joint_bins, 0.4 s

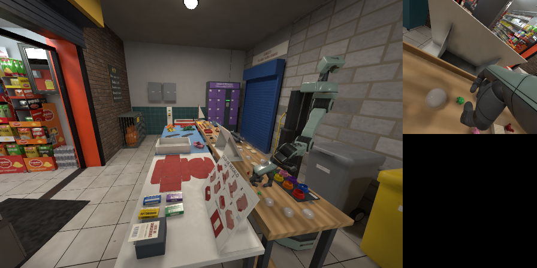R joints 57 45 57 -26 -77 46, 428 -674 47, 0 1 -100, -22 -97 -1, 16, tips 22 32 129, 23 81 131, 8 52 89, -13 49 80. Torso joints 664. Base. Camera 1046 -1124 565, -95 14 -28, 14 99 2

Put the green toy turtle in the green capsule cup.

128 132 96 124 154 141 35 128 128 128 128 128 128 128 128 128 128 128 128 128 128 128 128
